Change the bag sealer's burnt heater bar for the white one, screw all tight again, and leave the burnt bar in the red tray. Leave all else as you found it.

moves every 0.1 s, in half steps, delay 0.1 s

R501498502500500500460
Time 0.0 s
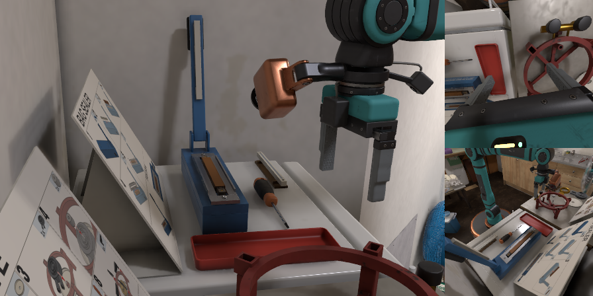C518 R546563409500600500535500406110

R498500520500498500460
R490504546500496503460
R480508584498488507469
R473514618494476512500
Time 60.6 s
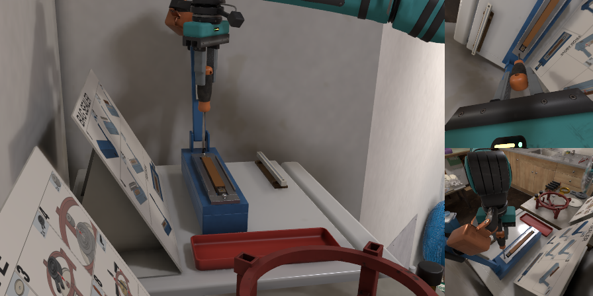C518 R491547514499600504451503413031

R504500502501364494500
R501500502501354494500
R501500502501352494500
R501500502501352494500
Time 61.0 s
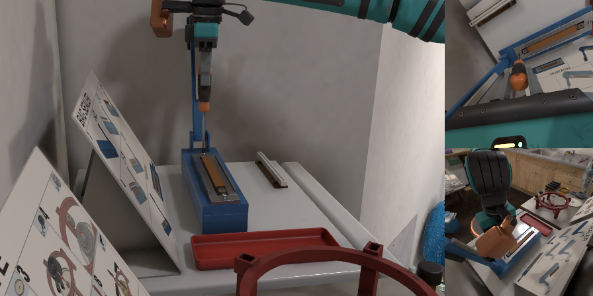C518 R491547514499600504520504402031

R501500502501352494500
R501500502501350494500
R500500500501350494500
R500500500501350494500
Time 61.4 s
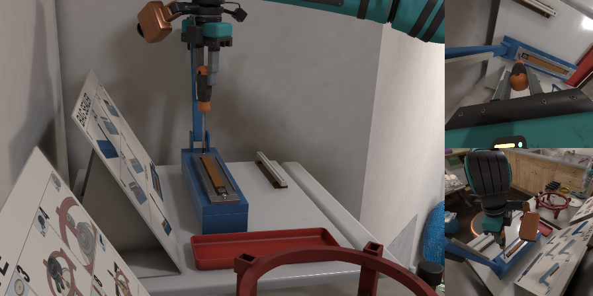C518 R491547514499600504585503447031

R499500498501352494500
R499500498501352494500
R499500498501352494500
R500500497501350494500
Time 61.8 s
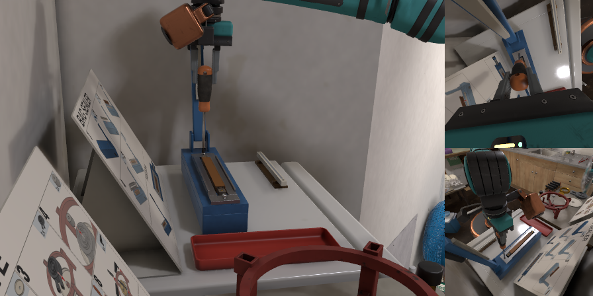C518 R490547514499600504597500525031

R500498497501356494500
R502492496502390496500
R502486496
R503486498500512500500
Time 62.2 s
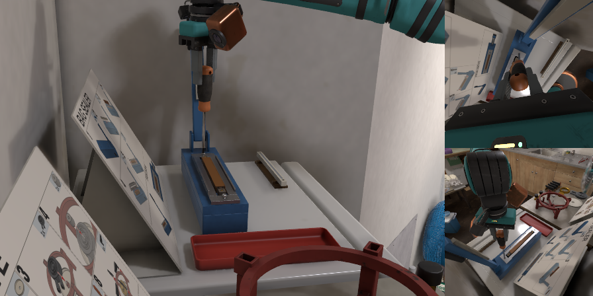C518 R490547514499600504556497583031

R504488499500576503500
R504492502498622504500
R504496502498640507500
R506496501498646507500
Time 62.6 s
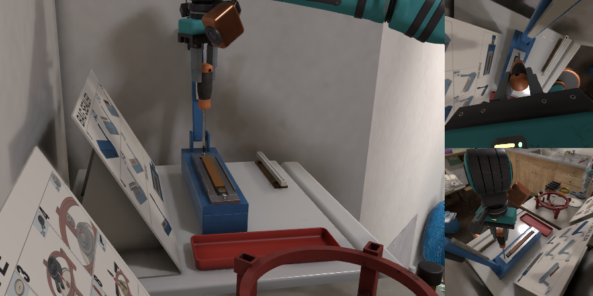C518 R490546514500600504582498557031

R506496501498646507500
R506496498499646506500
R504496499499646506500
R506496498499648506500
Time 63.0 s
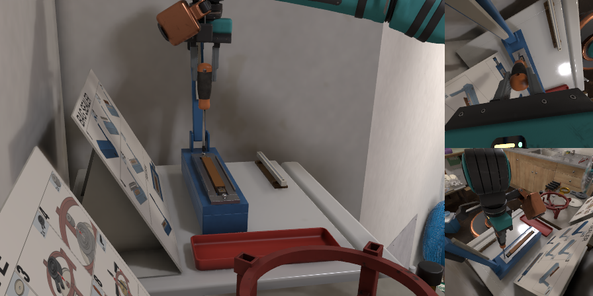C518 R491546514500600503598501479031

R506496498499648506500
R506496498499648506500
R505496496499646506500
R505496496499646506500
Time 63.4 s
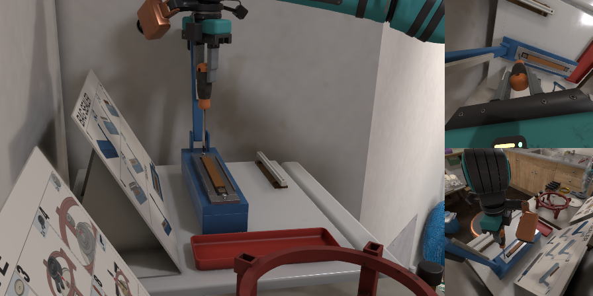C518 R491546514500600503552503414031

R503496495499646506500
R503496495499646506500
R502502496501622504500
R503508498500584503500
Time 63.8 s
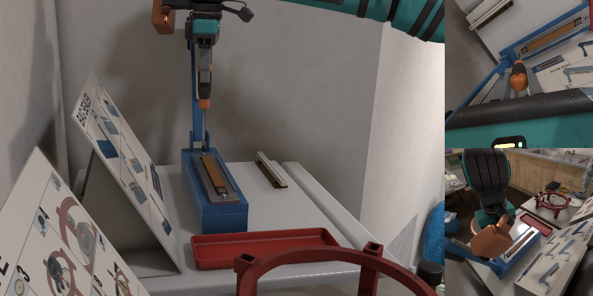C518 R491546514499600503474502404031

R503510498501544502500
R503508498500518500500
R503502498
hold
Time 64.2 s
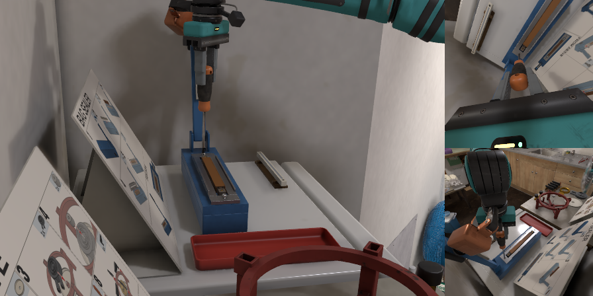C518 R491547513499600504448503414031

hold
R503500500499456498500
R504500502500410497500
R502500503501370494500
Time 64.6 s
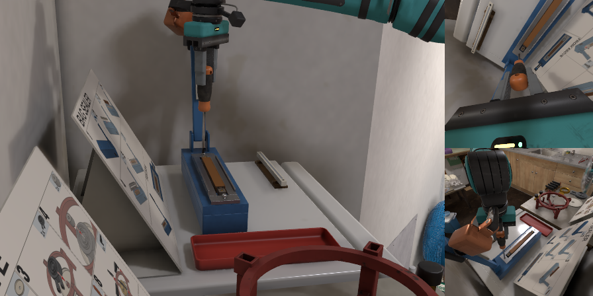C518 R491547514499600504463503407031

R502500503501356494500
R501500502501352494500
R501500502501350494500
R500500500501350494500
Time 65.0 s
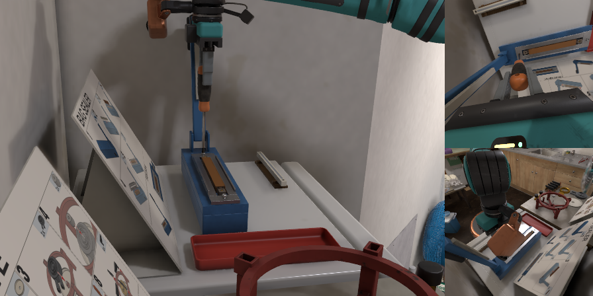C518 R491547514499600504541504409031

R500500500501350494500
R500500500501352494500
R500500500501352494500
R499500498501352494500
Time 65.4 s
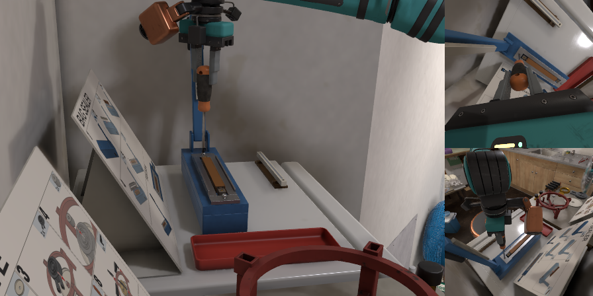C518 R491547514499600504594502467031

R499500498501350494500
R498500497501350494500
R500500497501350494500
R499500496501352494500
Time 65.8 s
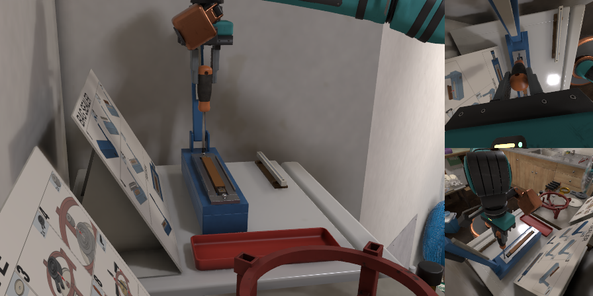C518 R490547514499600504589499546031

R502496496501376494500
R502488496500414497500
R503486498500482500500
R504486499500552503500
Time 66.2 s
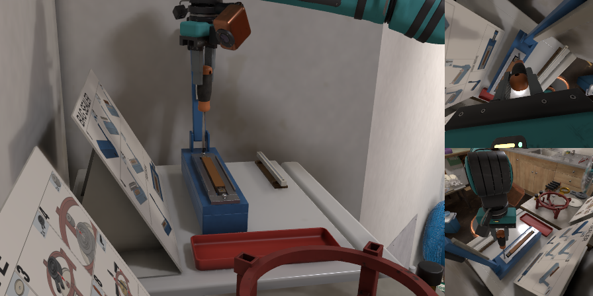C518 R490547514499600504552497585031

R506490501498608504500
R504494502498634504500
R504496502498644507500
R506496501498646507500
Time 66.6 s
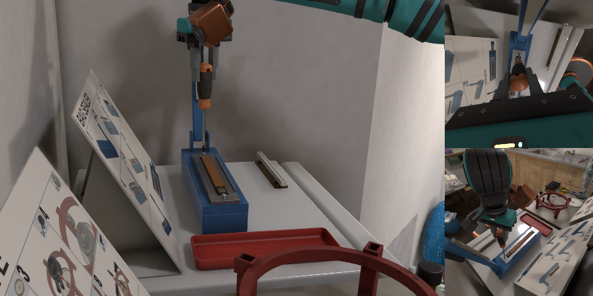C518 R490546514500600503593499537031

R507496499498646507500
R507496499499646506500
R504496499499646506500
R504496499499648506500
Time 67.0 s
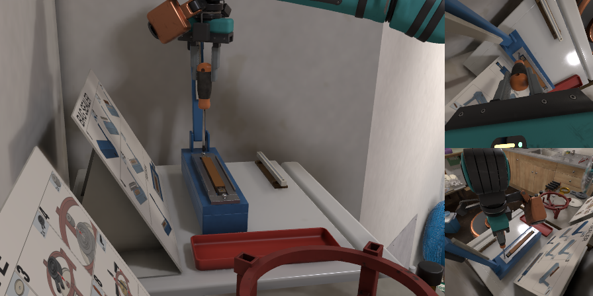C518 R491546514500600503591502458031

R505496496499648506500
R508496497499648506500
R506496495499646506500
R505496496499646506500
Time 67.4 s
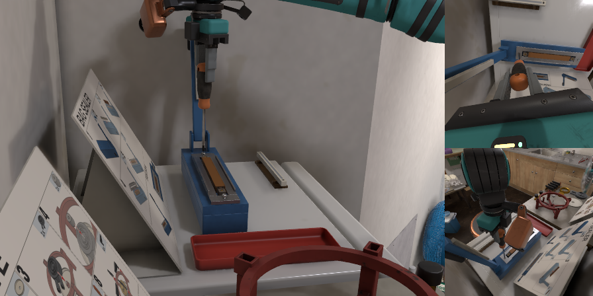C518 R491546514499600503531503405031

R503496495499646506500
R502500496498636504500
R502506496500600503500
R503510498501560502500
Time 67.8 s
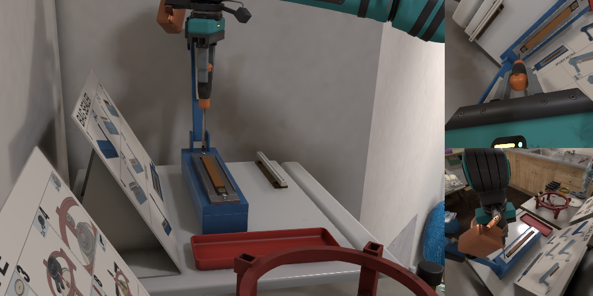C518 R491546514499600503458502409031

R503508498
hold
R503500498500502500500
hold
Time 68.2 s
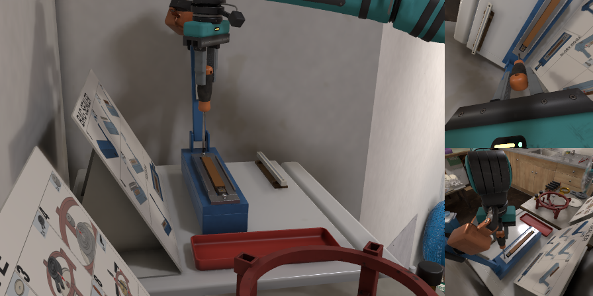C518 R491547513499600504448503415031

hold
R503500500500456497500
R502500503499410496500
R502500503501370494500
R502500503501356494500
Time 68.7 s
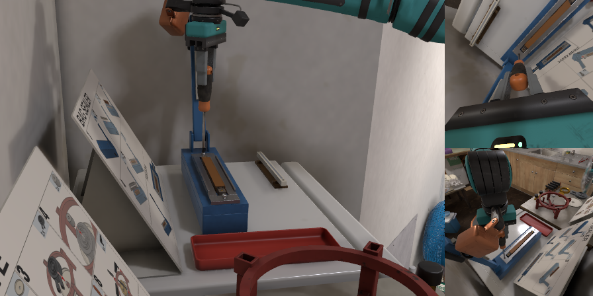C518 R491547514499600503481503402031

R501500502501352494500
R501500502501352494500
R500500500501352494500
R500500500501352494500
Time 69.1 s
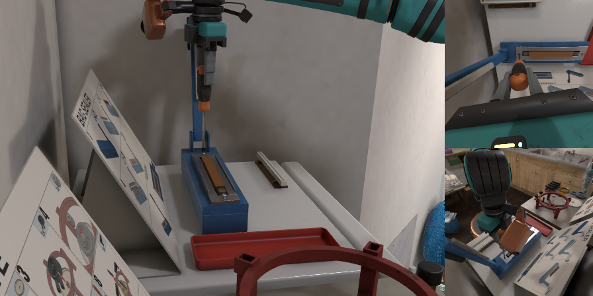C518 R491547514499600504558503419031

R500500500501350494500
R499500498501350494500
R499500498501350494500
R499500498501352494500
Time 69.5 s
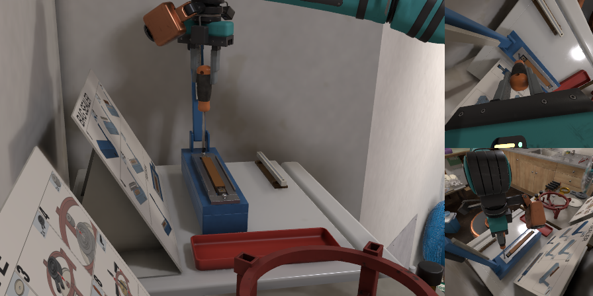C518 R490547514499600504599501487031

R500500497501352494500
R500500497501352494500
R502500496501352494500
R502496496501376494500
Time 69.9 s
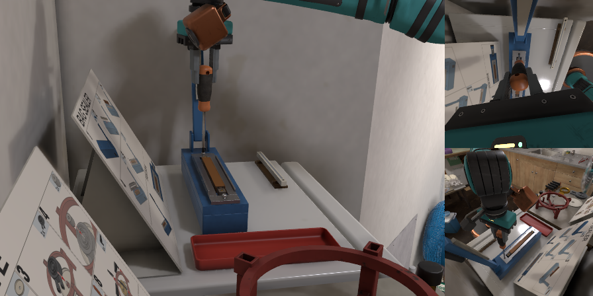C518 R490547514499600504578498563031

R502488496500414497500
R502486499499482498500
R504486499498552501500
R504490502498608504500
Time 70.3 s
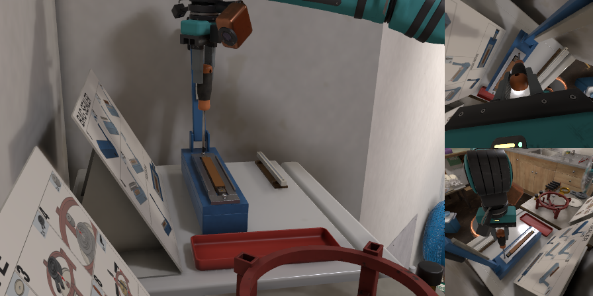C518 R490546514500600503559498581031

R504494502499634506500
R504496502499644506500
R506496501499646506500
R507496499499646506500
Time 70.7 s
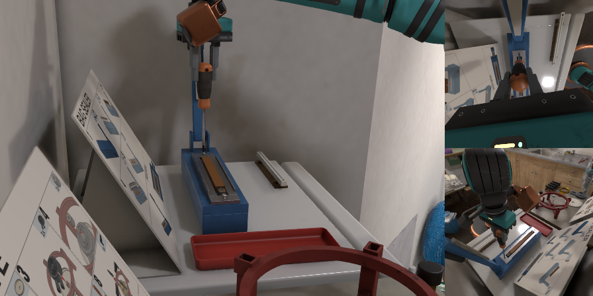C518 R490546514500600503598500518031

R506496498499646506500
R506496498499646506500
R506496498499648506500
R506496498501648507500
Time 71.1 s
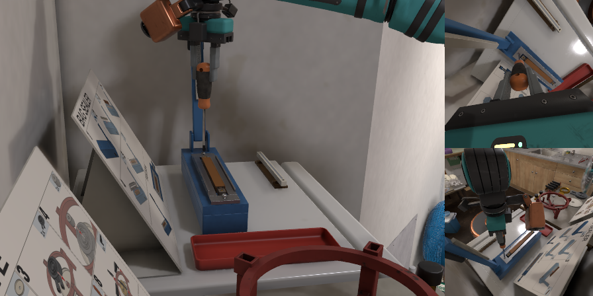C518 R491546514500600503580502441031

R506496498501648507500
R505496496501646507500
R505496496499646506500
R503498495499646506500
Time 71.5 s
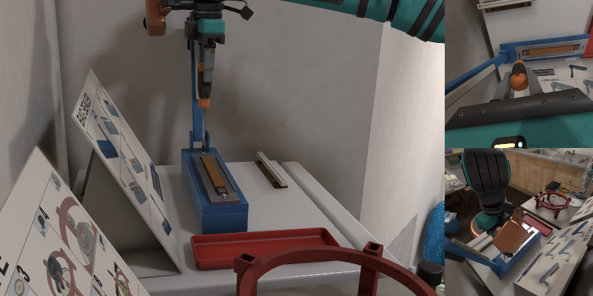C518 R491546514499600503512503401031

R503500495498636504500
R503506495500600503500
R503510498500560503500
R503508498500526500500
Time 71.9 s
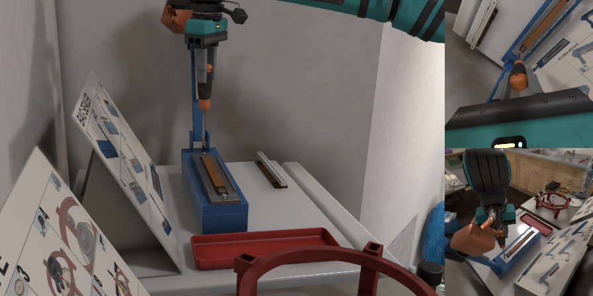C518 R491547514499600503451502413031

hold
hold
hold
R503500500500454497500
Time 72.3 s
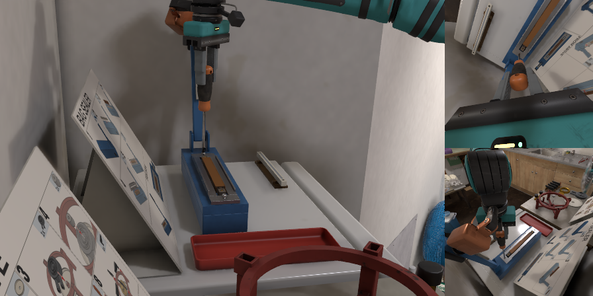C518 R491547514499600504448503415031

R504500502500410497500
R502500503501370494500
R502500503501356494500
R501500502501352494500
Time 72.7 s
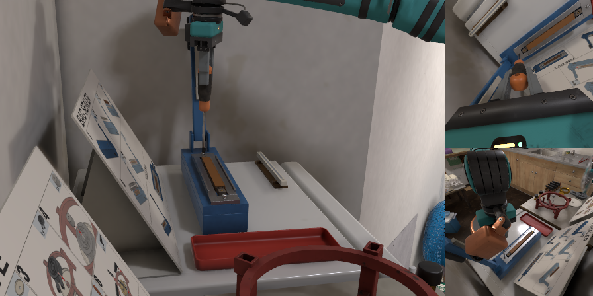C518 R491547514499600504501504400031

R501500502501352494500
R500500500501352494500
R500500500501350494500
R500500500501350494500
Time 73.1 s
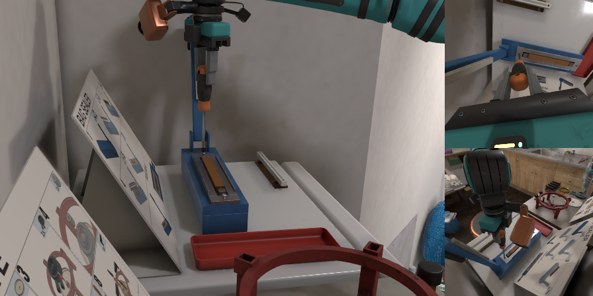C518 R491547514499600504573503432031

R499500498501350494500
R499500498501352494500
R499500498501352494500
R499500498501352494500
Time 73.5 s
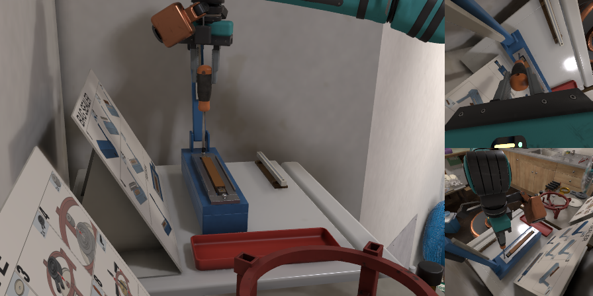C518 R490547514499600504600501507031

R500500497501350494500
R499500496501350494500
R501496494501374494500
R502488496500414497500
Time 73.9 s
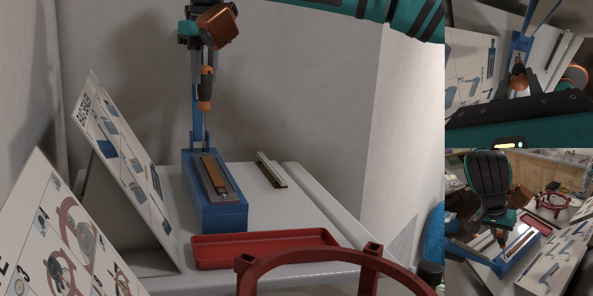C518 R490547514499600504564498577031

R503486498499482498500
R504486499500552503500
R504490502498608504500
R504494502499636506500
